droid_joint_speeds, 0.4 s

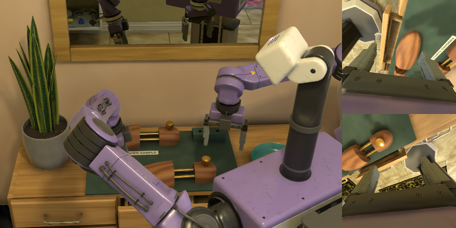R joints 122 38 71 117 83 97 86, 411 -98 189, 1 0 -100, -69 -72 0, 94. L joints 127 29 38 87 -16 -74 -66, 541 165 133, -10 -24 -97, 91 -40 1, 94. Torso joints 722. Base. Camera -552 724 1173, 68 -45 -58, -53 -85 3

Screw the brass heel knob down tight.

[0.01, 0.00, 0.00, 0.02, 0.00, 0.00, 0.01, 0.00, 0.05, 0.03, -0.02, 0.04, 0.00, -0.01, 0.00, 0.00, 0.000, 0.000, 0.000, 0.000]
